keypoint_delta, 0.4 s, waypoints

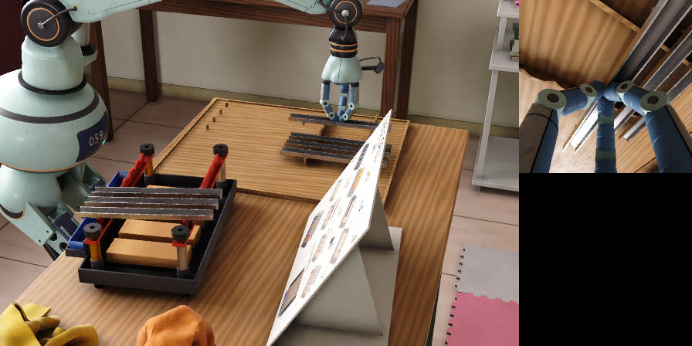R 182 727 1580, -2 100 -9, -29 -9 -95, 0, tips 0 -9 146, 5 3 145, -6 4 146. Base. Camera 1585, 0 48 87, 100 1 0

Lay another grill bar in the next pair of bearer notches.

R402447400507501511500497480t500519489i479487483m522487482
